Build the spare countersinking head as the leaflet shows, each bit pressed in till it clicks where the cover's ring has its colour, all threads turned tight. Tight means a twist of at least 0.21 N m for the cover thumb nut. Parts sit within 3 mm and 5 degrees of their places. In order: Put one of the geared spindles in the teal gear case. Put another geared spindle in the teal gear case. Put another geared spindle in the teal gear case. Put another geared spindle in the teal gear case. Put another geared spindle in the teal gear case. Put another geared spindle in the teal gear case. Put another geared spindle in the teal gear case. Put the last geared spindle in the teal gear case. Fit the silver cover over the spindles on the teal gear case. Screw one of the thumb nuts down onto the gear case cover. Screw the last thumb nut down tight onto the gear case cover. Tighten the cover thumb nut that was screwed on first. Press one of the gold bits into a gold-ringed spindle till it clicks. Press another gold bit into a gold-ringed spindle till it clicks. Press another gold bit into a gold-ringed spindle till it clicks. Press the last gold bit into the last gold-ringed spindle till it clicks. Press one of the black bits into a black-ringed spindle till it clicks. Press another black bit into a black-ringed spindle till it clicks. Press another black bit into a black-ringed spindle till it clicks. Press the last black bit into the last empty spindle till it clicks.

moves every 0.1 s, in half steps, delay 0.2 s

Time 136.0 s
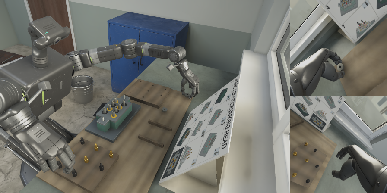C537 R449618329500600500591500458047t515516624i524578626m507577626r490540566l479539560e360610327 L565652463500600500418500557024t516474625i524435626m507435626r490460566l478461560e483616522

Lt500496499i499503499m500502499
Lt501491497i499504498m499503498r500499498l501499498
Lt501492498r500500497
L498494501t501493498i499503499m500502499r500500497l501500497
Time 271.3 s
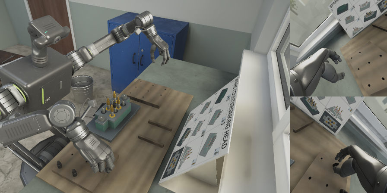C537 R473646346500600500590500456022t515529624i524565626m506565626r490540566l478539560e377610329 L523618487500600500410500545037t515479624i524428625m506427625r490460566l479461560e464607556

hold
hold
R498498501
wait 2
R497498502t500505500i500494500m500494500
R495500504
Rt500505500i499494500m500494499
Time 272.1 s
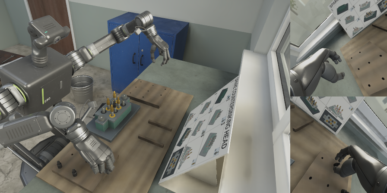C537 R473647347500600500590500456020t515529624i524564626m506564626r490540566l478539560e377611329 L523618487500600500410500545037t515479624i524428625m506427625r490460566l479461560e464607556

Rt500505500i499494500m500494499
Rt500505500i500494500m500494500
Rt500499500i500494500m500499500
Rt500503499i500498499m500499499
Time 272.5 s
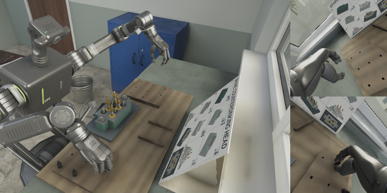C537 R472647347500600500590500456008t515534625i524556626m506557626r490540566l478539560e376611329 L523618487500600500410500545037t515479624i524428625m506427625r490460566l479461560e464607556

Rt500508497i499498498m500497497r500500499l501500498
Rt501513496i499497498m500495497r500500497
R498496501t501510497i499498499m500496498l501500497
R498488501t500508498m499495498r500500497l501500497
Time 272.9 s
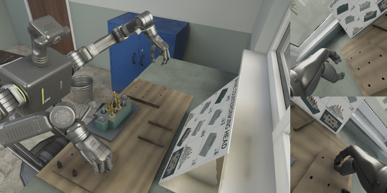C537 R472647347500600500590500456006t515535624i524554625m507558625r490540565l479539559e376611329 L523618487500600500410500545037t515479624i524428625m506427625r490460566l479461560e465607556

R498478501i499497499r500500497
R497462500r500500497l500500498e502482506
R497444500r500500497l500500498e508472511
R498420501e513466515
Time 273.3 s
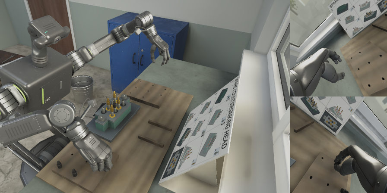C537 R472643347500600500590500456006t515535624i523554625m506558625r491540561l479539556e377609329 L523618487500600500410500545037t515479624i524428625m506427625r490460566l479461560e464607556

R500404507r500501497l500501498e516462518
R503394525497500500500e522450526
R505398548
R510422579496500498500r499501499l500501499
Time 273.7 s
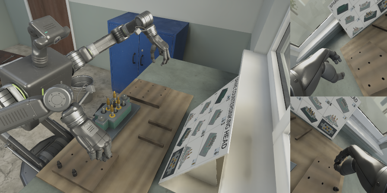C537 R473624350500600499590499456006t515535624i523554625m506558625r491541558l479540553e379601333 L523618487500600500410500545037t515479624i524428625m506427625r490460566l479461560e464607556

R514450601
R516478614
R517490619497500500500r500502499l500501499
R516498621
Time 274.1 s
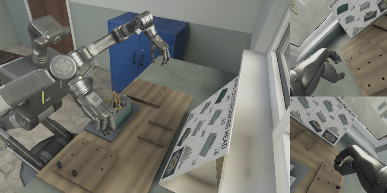C537 R475615366501600498589498455006t515535624i523554625m506558625r490541557l478541552e387593340 L524618487500600500410500545037t515479624i524428625m506427625r490460566l479461560e465607556

R515498620e553466556
R516498621499500498500t500509497e553464563
R516498621t499508498e553466570
R515498620
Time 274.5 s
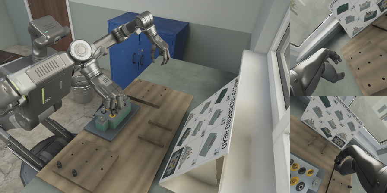C537 R479615390501600496590497456006t515535624i523554625m506558625r490543556l478542551e397586351 L524618487500600500410500545037t515479624i524428625m506427625r490460566l479461560e464607556

R515500615499500498500t500509497m500494498
R513512609t500508498i500498499m500495498
R510526596
R506540560t500507498
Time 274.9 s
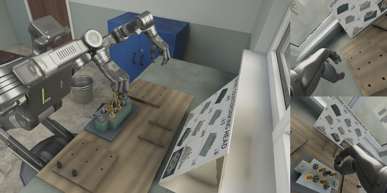C537 R482616413502600495589496455005t515536624i523554625m506558626r490543556l478542551e407581366 L524618487500600500410500545037t515479624i524428625m506427625r490460566l479461560e465607556

R502542526
R498532504499500498500
R496514498
hold
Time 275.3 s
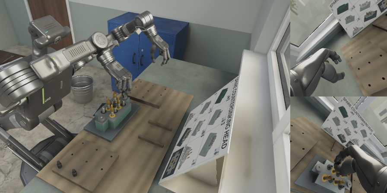C537 R483624421503600494589495455006t515536624i524554625m506558626r490543556l478542551e412582371 L524618487500600500410500545037t515479624i524428625m506427625r490460566l479461560e465607556

R497498500
hold
hold
hold
hold
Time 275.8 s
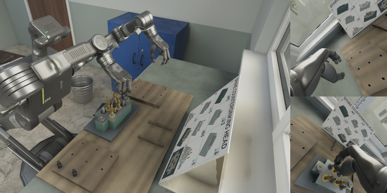C537 R483624422503600494589495456006t515536624i524554625m506558626r490543556l478542551e412583371 L524618487500600500410500545037t515479624i524428625m506427625r490460566l479461560e465607556

hold
R496496498
hold
R496498498
Rm500494497
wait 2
R497502500502500499500t500511496i499497499m500493496
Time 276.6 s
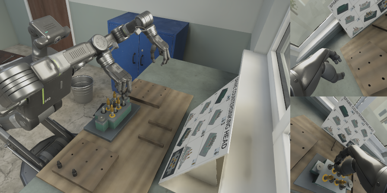C537 R483624421503600494589495456006t515535624i524554625m506558625r490543556l478542551e412583370 L524618487500600500410500545037t515479624i524428625m506427625r490460566l479461560e465607556

R496506501m500492496
R494510499503500500500
R496510498
R497514500
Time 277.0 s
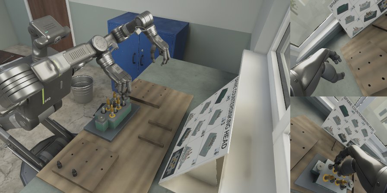C537 R483626421503600495589496455005t515536624i524554625m507558625r490543556l478542551e412583370 L524618487500600500410500545037t515479624i524428625m506427625r490460566l479461560e465607556

R497514500
R496514501t500512496
R497514500t500514495i499496498m499491496
R499512498t500515495i499495499m499490496
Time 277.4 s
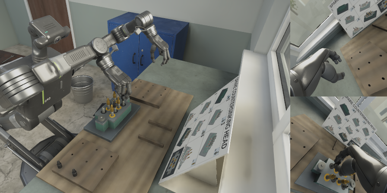C537 R482628422503600496589495455005t515536624i524554625m507557625r490543556l478542551e413584369 L523618487500600500410500545037t515479624i524428625m506427625r490460566l479461560e465607556

Rt501516494i499495498
Rr500500499
R496506498500500500500
hold
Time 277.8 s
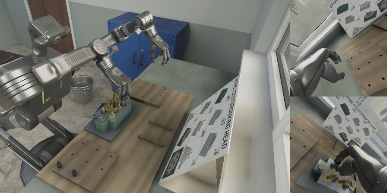C537 R483629422503600496589495456004t515537624i524553625m506557625r490543556l478542551e413584369 L523618487500600500410500545037t515479624i524428625m506427625r490460566l479461560e465607556

hold
R497502500t500508498i499498500m500494498
R497496500t500499500i500499500m500499500
R499494498i500501500m500501500
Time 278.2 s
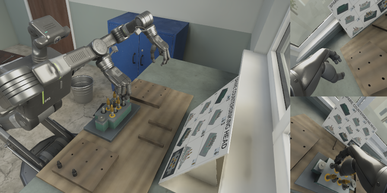C537 R483629422504600496589495456004t515537624i524554625m506558625r490543556l478542551e413584369 L524618487500600500410500545037t515479624i524428625m506427625r490460566l479461560e465607556

R499490498t500499500i500501500m500502500
R498480497t500499500i500503500m500502500
R499472496t500498500i500503500m500503500
R499478496t500495500i500507500m500504500r500499504l501498502
